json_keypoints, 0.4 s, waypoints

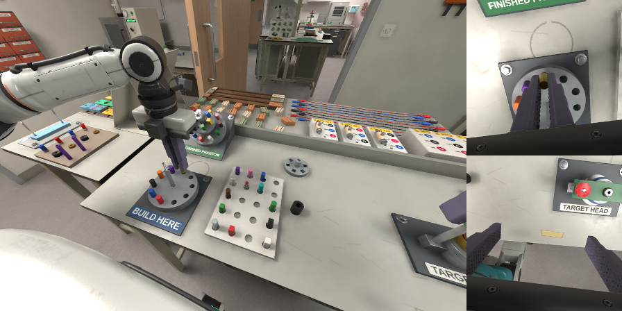R 334 -262 203, 0 0 -100, 0 -100 0, 128. L 377 280 62, 0 0 -100, 5 -100 0, 11. Base. Head 21 43. Camera 147 30 382, 68 27 -68, 36 -93 0
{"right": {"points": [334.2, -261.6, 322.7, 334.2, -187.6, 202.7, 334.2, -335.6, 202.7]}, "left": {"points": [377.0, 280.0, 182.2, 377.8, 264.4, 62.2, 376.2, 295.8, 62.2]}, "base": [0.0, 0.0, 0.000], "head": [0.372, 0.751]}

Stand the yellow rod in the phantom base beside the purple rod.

{"right": {"points": [334.3, -261.7, 322.8, 334.3, -187.6, 202.9, 334.3, -335.6, 202.8]}, "left": {"points": [377.2, 279.4, 172.9, 377.8, 266.2, 52.9, 376.4, 292.8, 52.9]}, "base": [-0.2, 0.0, 0.000]}
